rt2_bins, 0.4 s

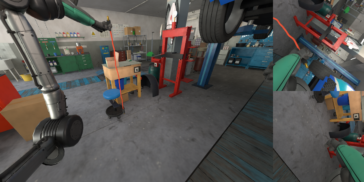R 458 -380 1149, 22 -56 -80, 67 68 -30, 96, tips 15 -36 106, 21 130 107, 4 130 108, -13 131 104, -30 124 85. L 593 225 1387, 61 -46 64, -70 7 71, 96, tips 15 36 106, 21 -130 107, 7 -130 108, -16 -131 105, -31 -125 83. Base. Head 10 15. Camera 193 17 1242, 87 17 -46, 17 -98 -4

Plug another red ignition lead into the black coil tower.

0 128 128 128 128 128 128 0 128 128 128 128 128 128 128 128 128 128 128 128 128 128 128 121 141 195 131 124 128 0 128 128 128 128 128 128 128 128 128 128 128 128 128 128 128 128 128 128 128 128
